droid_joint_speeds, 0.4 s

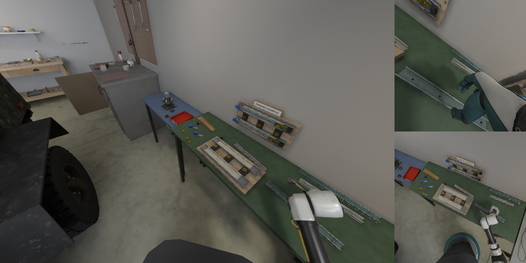R joints -2 24 110 -4 -82 51, 410 -405 62, 0 0 -100, 71 -70 0, 43, tips 15 18 124, 23 76 125, 6 76 125, -10 40 66, -22 39 60. Torso joints 445. Base. Camera 74 13 698, 75 16 -64, 20 -98 0

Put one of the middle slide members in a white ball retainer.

[-0.03, -0.09, -0.22, -0.10, 0.25, 0.01, 0.55, 0.000, 0.000, 0.000, 0.000, 0.000, 0.000, 0.000, 0.000, 0.000, 0.000, 0.000, 0.000, 0.000, 0.000, 0.000, 0.000, 0.000, 0.000, 0.000]
